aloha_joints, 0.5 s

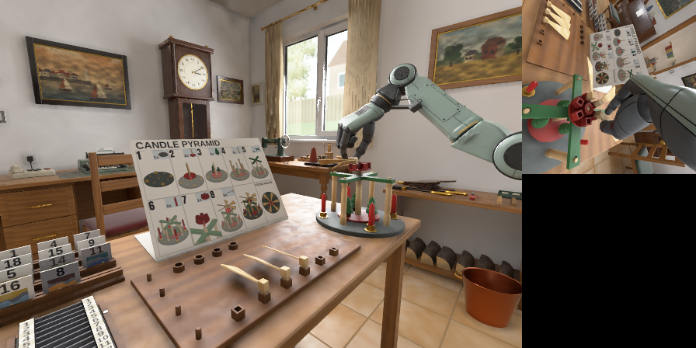R joints -11 8 125 26 -99 -58, 525 175 206, 31 -8 -95, 26 97 0, 6, tips 19 38 149, 21 74 151, 8 52 89, -13 48 79. Torso joints 670. Camera -105 724 273, 92 -35 -16, -35 -94 -1
[-0.191, 0.132, 2.185, 0.452, -1.725, -1.020, 0.05, 0.019, 0.038, 0.149, 0.021, 0.074, 0.151, 0.008, 0.052, 0.089, -0.013, 0.048, 0.079, 0.670]

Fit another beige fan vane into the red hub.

[-0.236, 0.215, 2.236, 0.446, -1.837, -0.941, 0.13, 0.019, 0.032, 0.149, 0.020, 0.080, 0.151, 0.008, 0.052, 0.089, -0.013, 0.049, 0.079, 0.670]
